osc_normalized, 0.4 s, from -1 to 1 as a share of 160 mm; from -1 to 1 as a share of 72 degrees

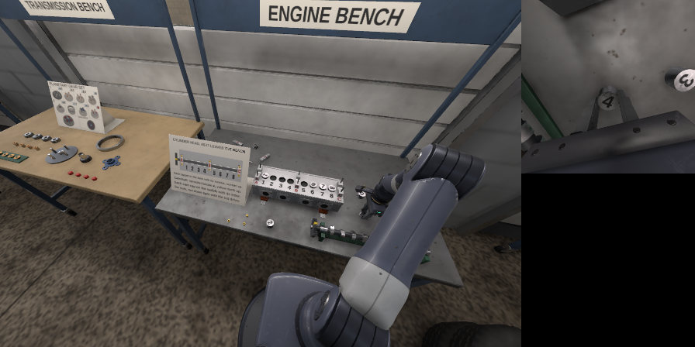R 535 -212 30, 0 0 -100, 100 -1 0, 34. Base. Head 14 48. Camera 18 172 777, 64 16 -75, 25 -97 0

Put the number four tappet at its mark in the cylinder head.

[-0.001, 0.003, 0.206, 0.000, 0.000, 0.000, 1.00, 0.000, 0.000, 0.000, 0.000, 0.000]
